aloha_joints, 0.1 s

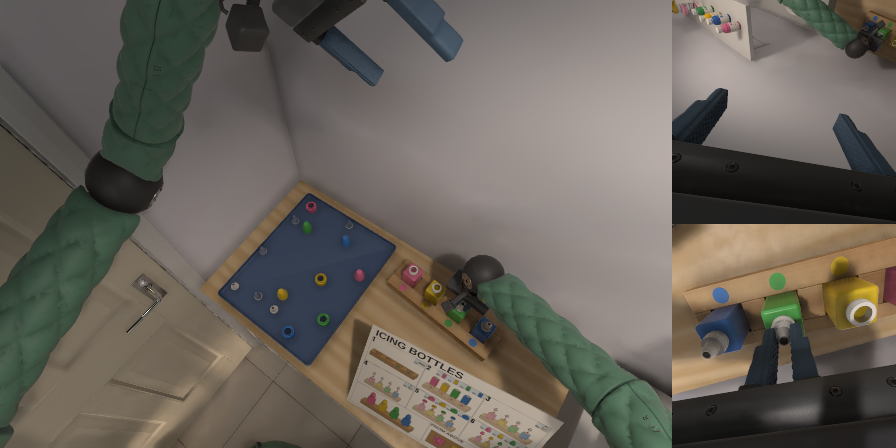R joints 89 64 -118 98 -96 61 -116, 725 -498 122, 0 0 -100, 48 88 0, 14. L joints 91 -6 -34 86 -94 97 -115, 660 -282 913, 0 -75 -67, 42 61 -68, 110. Torso joints 918. Base. Camera 335 -315 1169, 46 17 -87, 25 -97 -6
[1.591, -0.097, -0.601, 1.505, -1.649, 1.690, -2.005, 1.00, 1.552, 1.115, -2.068, 1.708, -1.667, 1.058, -2.018, 0.13, 0.918, 0.000, 0.000, 0.000]

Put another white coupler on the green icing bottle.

[1.591, -0.097, -0.601, 1.506, -1.649, 1.691, -2.004, 1.00, 1.547, 1.113, -2.068, 1.704, -1.669, 1.053, -2.018, 0.00, 0.918, 0.000, 0.000, 0.000]
